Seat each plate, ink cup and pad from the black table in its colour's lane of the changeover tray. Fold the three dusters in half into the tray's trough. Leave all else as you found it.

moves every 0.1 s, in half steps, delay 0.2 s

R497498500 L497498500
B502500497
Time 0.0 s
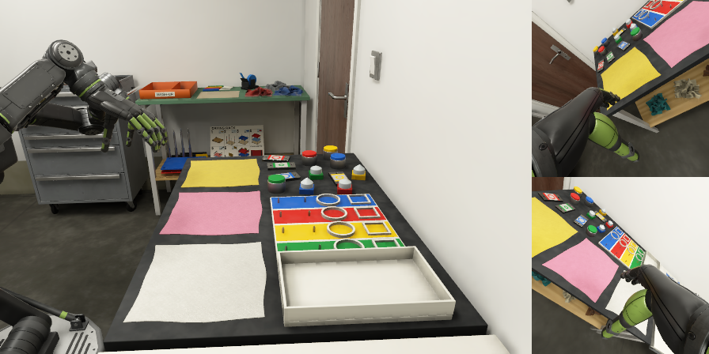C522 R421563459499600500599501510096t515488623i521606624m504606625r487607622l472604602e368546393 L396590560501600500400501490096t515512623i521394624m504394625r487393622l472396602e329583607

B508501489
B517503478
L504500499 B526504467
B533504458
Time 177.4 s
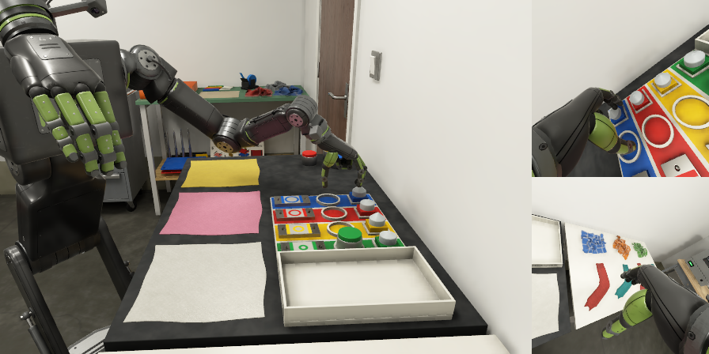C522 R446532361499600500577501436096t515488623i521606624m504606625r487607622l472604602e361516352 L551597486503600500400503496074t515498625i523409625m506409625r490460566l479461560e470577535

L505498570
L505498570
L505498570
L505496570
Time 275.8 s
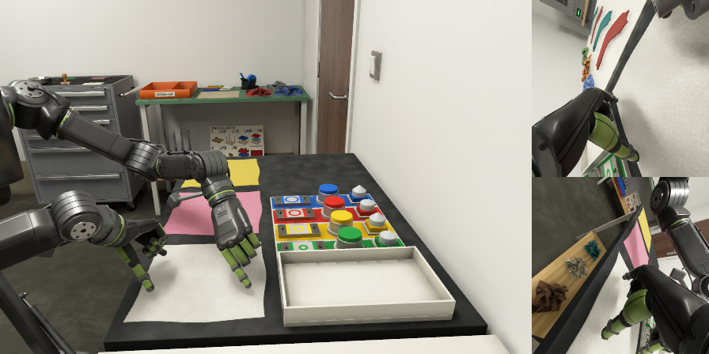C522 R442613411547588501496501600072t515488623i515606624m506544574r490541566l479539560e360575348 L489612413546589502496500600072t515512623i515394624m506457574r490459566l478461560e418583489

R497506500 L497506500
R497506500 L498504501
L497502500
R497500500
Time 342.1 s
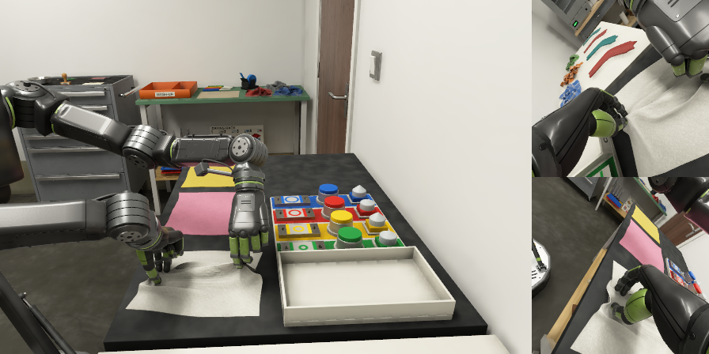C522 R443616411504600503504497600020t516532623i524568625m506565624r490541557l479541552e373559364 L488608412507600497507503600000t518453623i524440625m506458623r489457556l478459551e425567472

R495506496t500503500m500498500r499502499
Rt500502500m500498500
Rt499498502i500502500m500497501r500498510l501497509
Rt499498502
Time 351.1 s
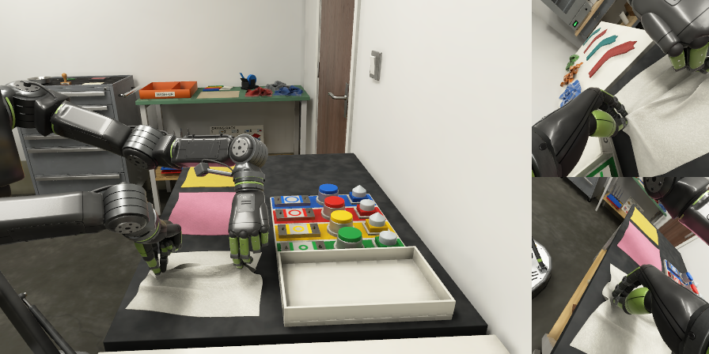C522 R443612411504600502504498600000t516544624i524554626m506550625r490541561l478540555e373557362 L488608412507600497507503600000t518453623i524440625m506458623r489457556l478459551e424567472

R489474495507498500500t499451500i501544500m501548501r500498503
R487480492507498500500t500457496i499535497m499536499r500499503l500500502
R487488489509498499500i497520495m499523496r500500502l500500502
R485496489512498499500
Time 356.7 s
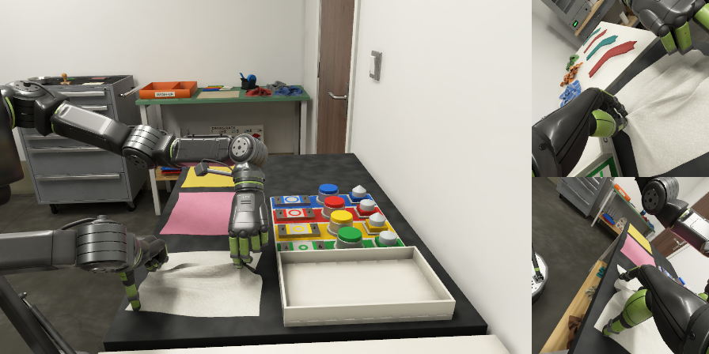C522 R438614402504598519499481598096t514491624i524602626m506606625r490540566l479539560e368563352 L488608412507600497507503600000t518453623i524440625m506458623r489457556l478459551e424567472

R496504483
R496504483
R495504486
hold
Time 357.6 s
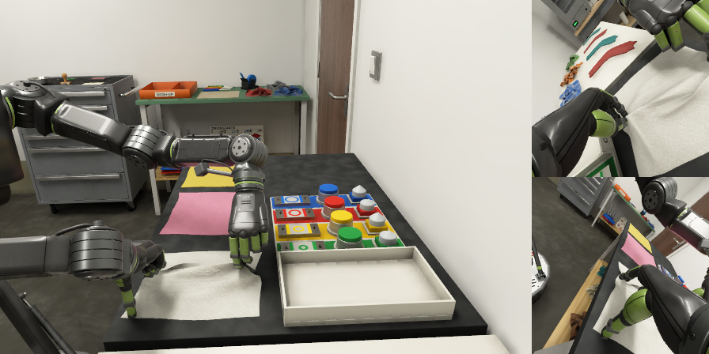C522 R438614398504598519499481598096t515488623i524602626m506606625r490540566l479539560e367563351 L488608412507600497507503600000t518453623i524440625m506458623r489457556l478459551e425567472

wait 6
Rt500495498
hold
hold
hold
Rt500496498
hold
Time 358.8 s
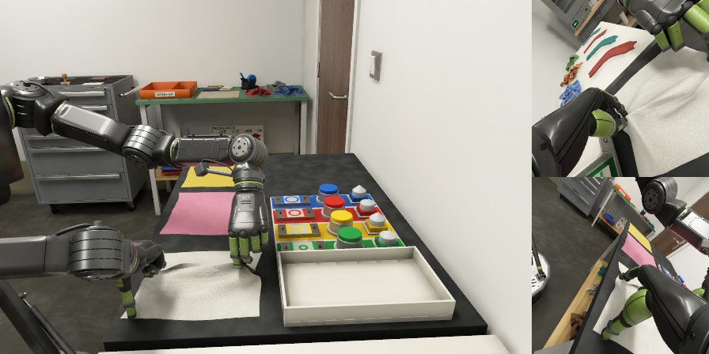C522 R438614398504598519500481598096t515487623i524602626m506606625r490540566l479539560e367563351 L488608412507600497507503600000t518453623i524440625m506458623r489457556l478459551e425567472

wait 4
Rt500495498
Rt500494497
hold
Rt500496498
hold
Rt501499499
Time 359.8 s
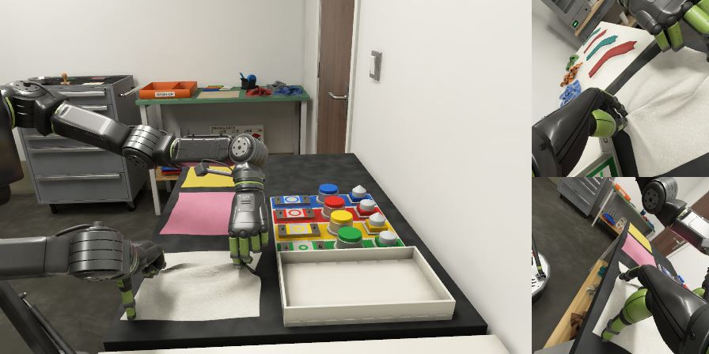C522 R438615398504598519500481598096t515484621i524602626m506606625r490540566l479539560e367563351 L488608412507600497507503600000t518453623i524440625m506458623r489457556l478459551e425567472

R497496500t501499499
R498490501497500500500t501500499
R498484504494498499500
R500480510490498500500t500502502
R503480515488498501500t499503503
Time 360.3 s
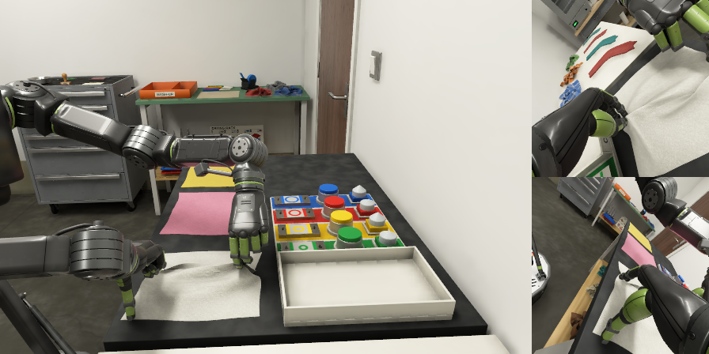C522 R438614398504598519500481598096t515483620i524602626m506606625r490540566l479539560e367562351 L488608412507600497507503600000t518453623i524440625m506458623r489457556l478459551e425567472

R508486521486498500500
R507494524483500500500t500502501
R509496526483500500500
R510498525483500500500
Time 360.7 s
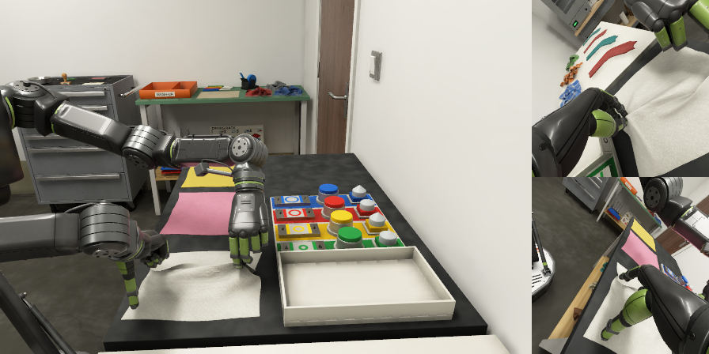C522 R439611401503599510498490600096t515487623i524602626m506606625r490540566l479539560e370558354 L488608412507600497507503600000t518453623i524440625m506458623r489457556l478459551e425567472

R510498525483500500500
R507498524482498498500
R505502521484498499500
R502508513486500500500
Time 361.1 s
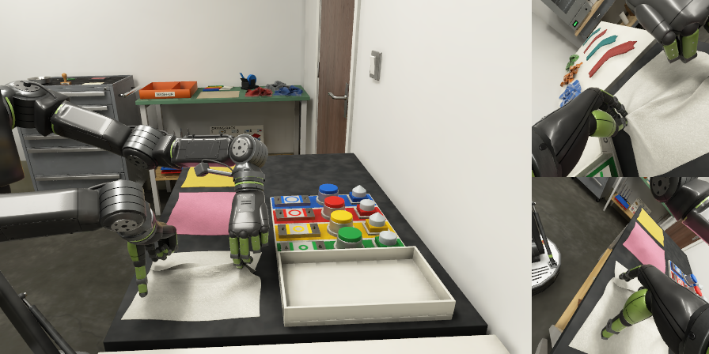C522 R442611406503600496498504600096t515488623i524602626m506606625r490540566l479539560e374554361 L488608412507600497507503600000t518453623i524440625m506458623r489457556l478459551e425567472

R500514507490502500500
R498514501492500499500
R496508501
hold
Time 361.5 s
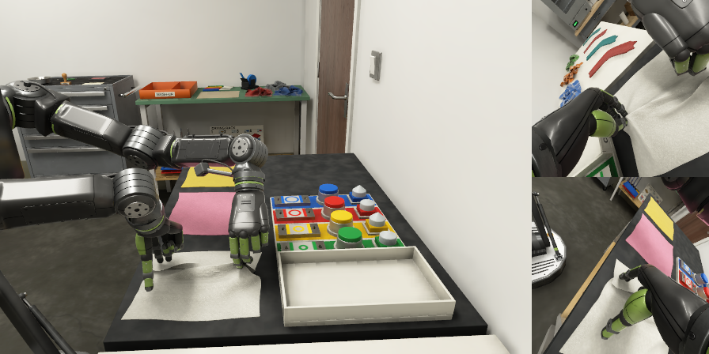C522 R443613409503599486498514599096t516488623i524602625m506606625r490540566l479539560e376553368 L488608412507600497507503600000t518453623i524440625m506458623r489457556l478459551e424567472

hold
Ri500505498
hold
Ri500506498
Ri501507497
Ri501504498
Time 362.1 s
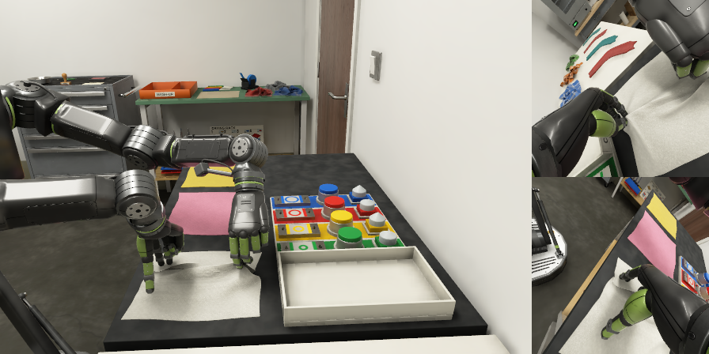C522 R443614409504599484497516599096t516488623i523603625m506606625r490540566l479539560e376553368 L488608412507600497507503600000t518453623i524440625m506458623r489457556l478459551e424567472

Ri500501500
Ri500501500m500501501
hold
R496500498
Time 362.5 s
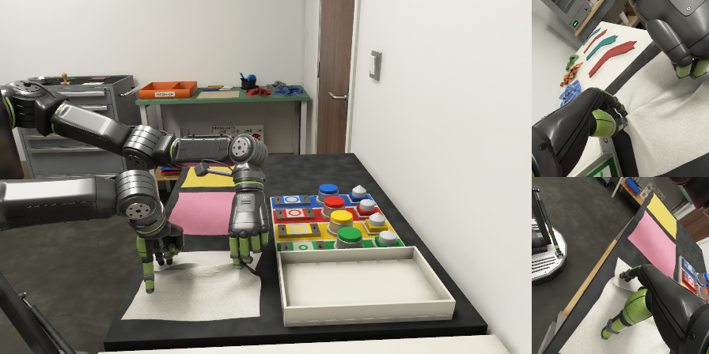C522 R443614409504599484497516599096t515488623i524606624m506606625r490540566l479539560e376553368 L488608412507600497507503600000t518453623i524440625m506458623r489457556l478459551e424567472

R496502498
hold
hold
Rm501502500
Rm501502499
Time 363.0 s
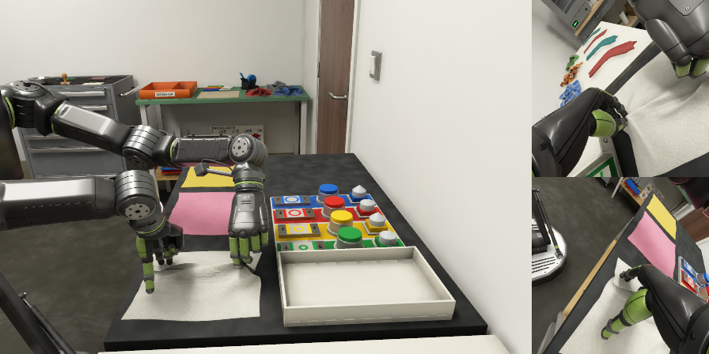C522 R443614409504599485497515599096t515488623i524605624m506606625r490540566l479539560e376553368 L488608412507600497507503600000t518453623i524440625m506458623r489457556l478459551e425567472

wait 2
R495502503
R494502509
R495502513
R496502515
R494504516
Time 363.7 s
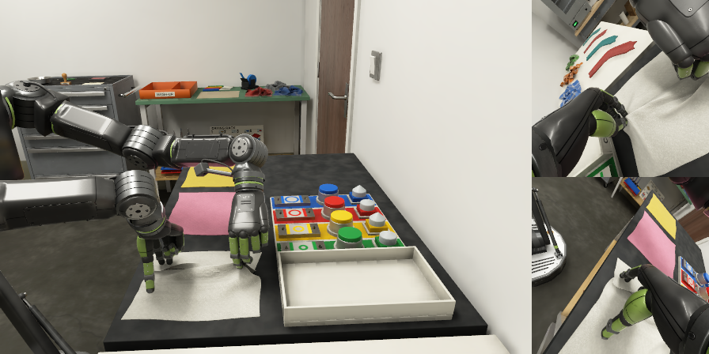C522 R443614410504599485498516599096t515488623i524605624m506603625r490540566l479539560e376553369 L488608412507600497507503600000t518453623i524440625m506458623r489457556l478459551e425567472

R494504516i500501500m500507500
R494504519m500510500
R494504519m500512499
R494504519m500514499
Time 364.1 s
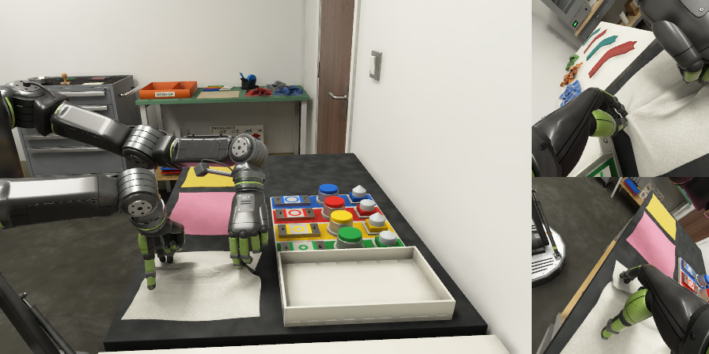C522 R443614412504599485498516599096t515488623i524605624m506599626r490540566l479539560e376553370 L488608412507600497507503600000t518453623i524440625m506458623r489457556l478459551e425567472

R495506521m501515498
R495506521m501516498
R494504519m501517497
R494504519m501518497
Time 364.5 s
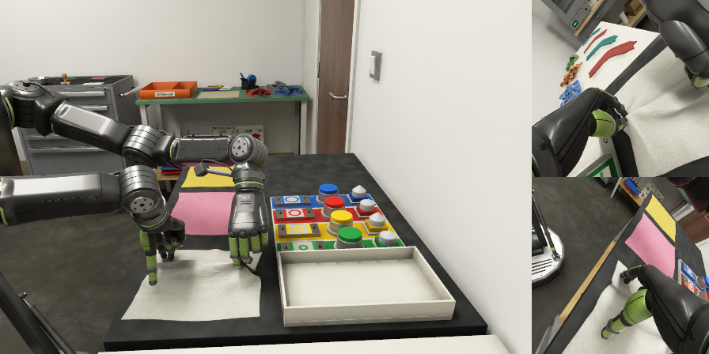C522 R443614416504599485498515599096t516488623i524606624m506600626r490540566l479539560e377553372 L488608412507600497507502600000t518453623i524440625m506458623r489457556l478459551e425567472

R495506521m501518496
R494504519
R492504520
R494504519
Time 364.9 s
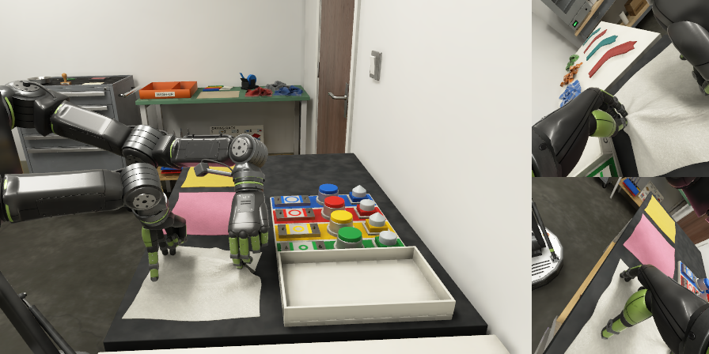C522 R443614419504599485498515599096t515488623i524606624m506610625r490540566l479539560e377553374 L488608412507600497507503600000t518453623i524440625m506458623r489457556l478459551e425567472

R494504519m500508498
R494504516m500507499
hold
Rm501507499
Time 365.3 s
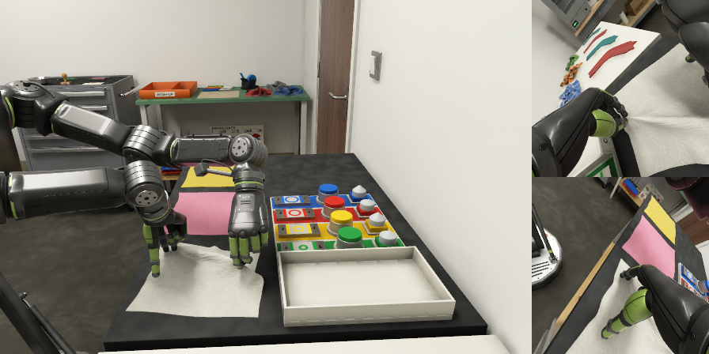C522 R443614422504599485498515599096t515488623i524606624m506610624r490540566l479539560e377553375 L488608412507600497507502600000t518453623i524440625m506458623r489457556l478459551e424567472

Rm501507499
hold
R496496501500500500500t500505501i500494501m501496500
R496490501503502500500m500494500
R497488502503504500500m500491501
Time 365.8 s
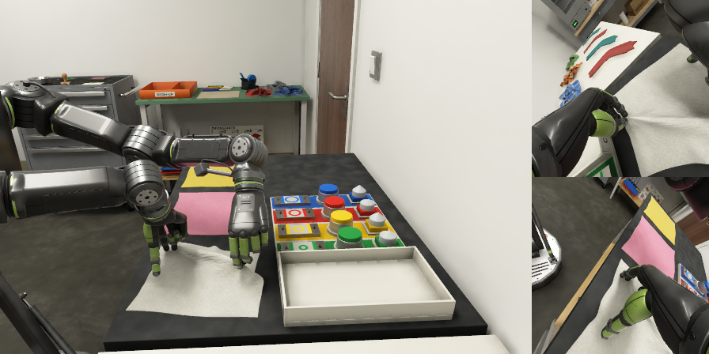C522 R443614422504599485498515599096t515488623i524606624m506609625r490540566l479539560e377553376 L488608412507600497507503600000t518453623i524440625m506458623r489457556l478459551e425567472

R498488501507506500500m500494500
R500492500512508499500t500504502i500497501m500499501
R502498499512508499500t500501500i500501500m500499500
R503500500514508500500i500501500
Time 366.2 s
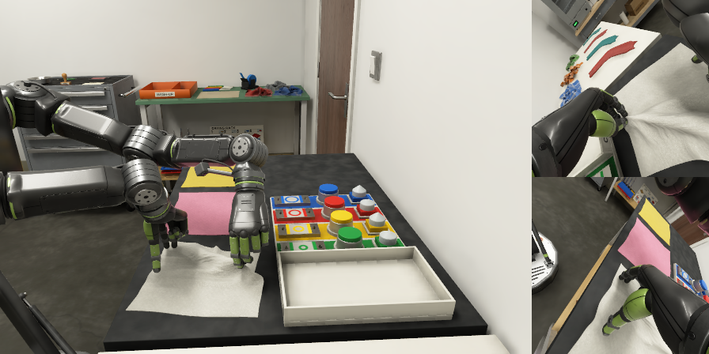C522 R443612423503600491502509600092t515493624i524600625m506601625r490540566l479539560e377554373 L488607412507600497507503600000t518453623i524440625m506458623r489457556l478459551e424567472

R504500502514508500500t499497499
R503502500512508499500
R502504499510508500500t500499500
R500506500507506500500t500498500
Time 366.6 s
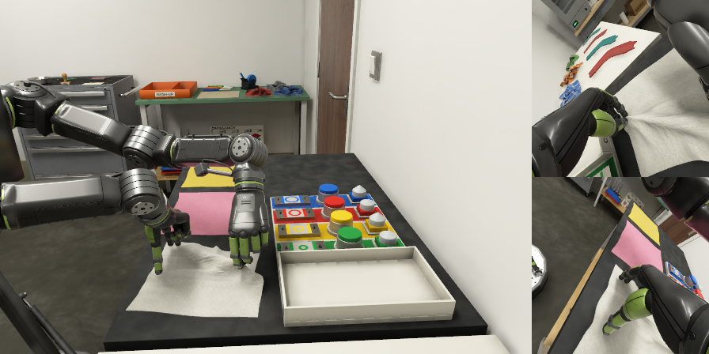C522 R445613424503600500508500600093t515493624i524600625m506601625r490540566l479539560e376557371 L488608412507600497507503600000t518453623i524440625m506458623r489457556l478459551e424567472

R498510501
R496510501502500499500
Rt500502500
Rt500501500
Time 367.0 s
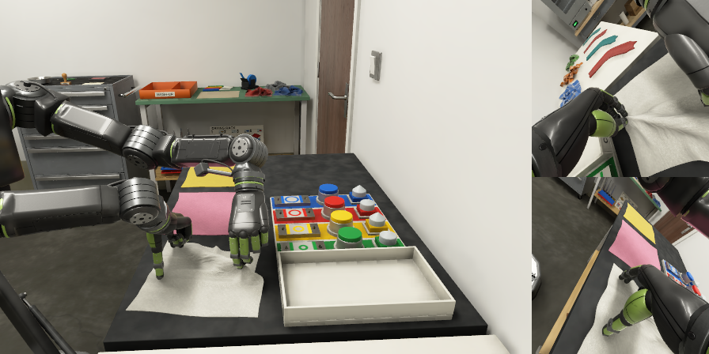C522 R445616424503600504511496599094t515491624i524600625m506601625r490540566l479539560e375559371 L488608412507600497507503600000t518453623i524440625m506458623r489457556l478459551e424567472

Rt500506502i500497501m500497500l500500499
Rt500509502i500495501m500495500r500500497l500500497
Rt500507502m500496500
Rt500503501i500498500m500499500r500500497
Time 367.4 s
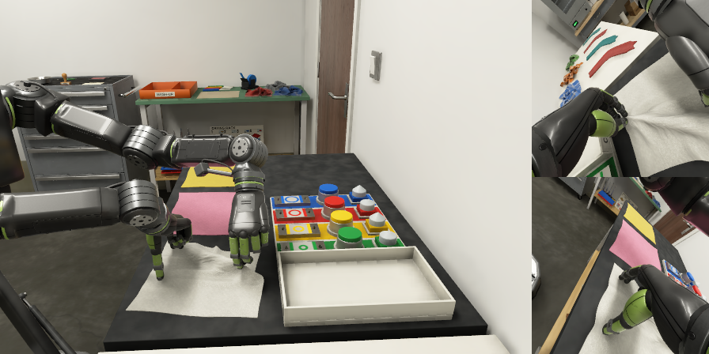C522 R445616424503600504511496599088t515495625i524598626m506598625r490540565l479540559e375559371 L488608412507600497507503600000t518453623i524440625m506458623r489457556l478459551e424567472

Rr500500497l500500498
Rt500495499i500505499m500504500r500500501l500500501
Rt500494498r500501503l500499503
Rt500494498r500500504l500499503
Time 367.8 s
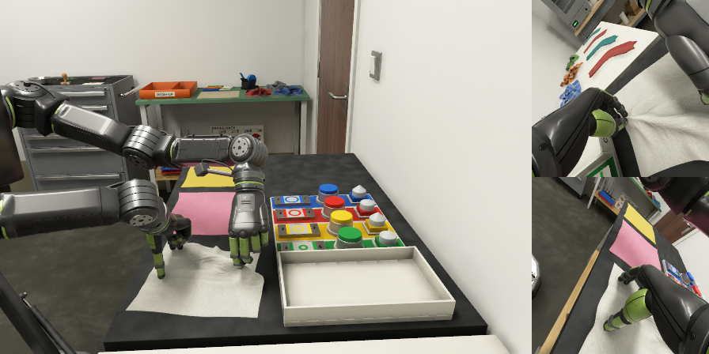C522 R445616424503600504511496599084t515498626i524597626m506598625r490540562l479540556e375559371 L488608412507600497507503600000t518453623i524440625m506458623r489457556l478459551e424567472

Rt500495498l500500502
R496500498t500498499
R497502500t500501500
R497502500
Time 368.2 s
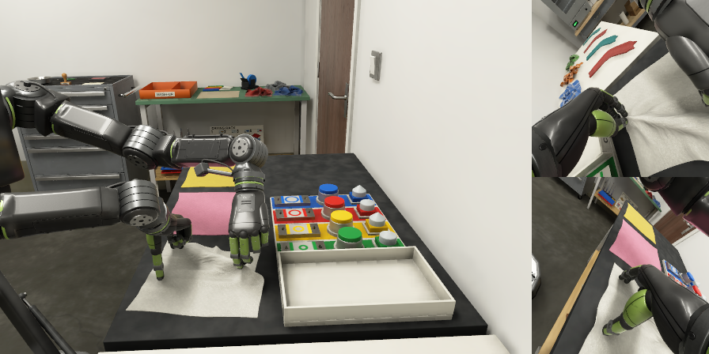C522 R445616424503600504510496599094t515492624i524600625m506600625r490540566l479539559e375559371 L488608412507600497507503600000t518453623i524440625m506458623r489457556l478459551e424567472

R497504500t500502501
hold
Rt500503501
hold
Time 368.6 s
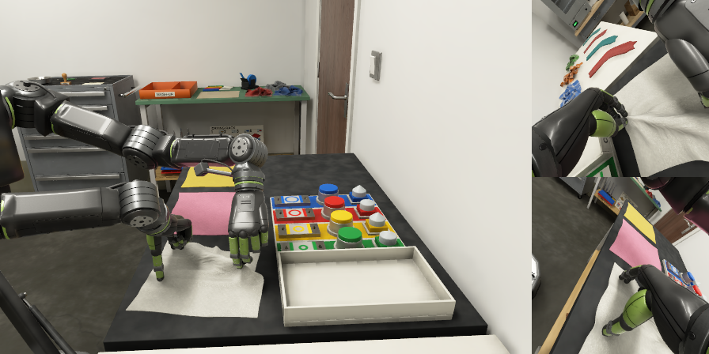C522 R445616424503600503511496599094t515491624i524600625m506600625r490540566l479539559e376559372 L488608412507600497507503600000t518453623i524440625m506458623r489457556l478459551e424567472

Rt500504501
Rt499504501
hold
Rt499504501
hold
Rt499506501i500498500m500498500
R494502499i500495500m500495500
Rt500506500
Ri500496500m500495500
